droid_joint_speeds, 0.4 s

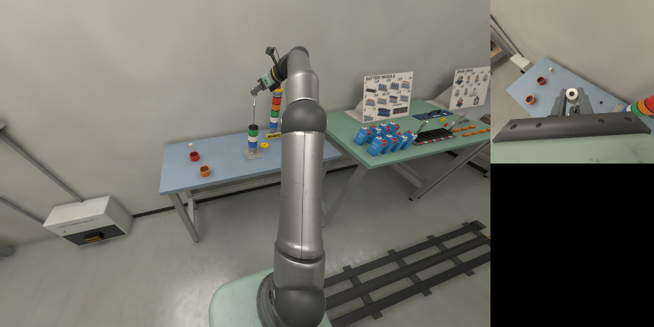R joints 17 38 -12 50 54 74 108, 744 -125 1116, 58 49 -65, 64 -77 0, 21. Torso joints 379. Base. Camera 12 128 1395, 70 -20 -69, -27 -96 0

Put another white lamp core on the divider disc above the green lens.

[0.00, -0.02, 0.01, 0.13, 0.01, -0.07, -0.09, 0.90, 0.000, 0.000, 0.000, 0.000]
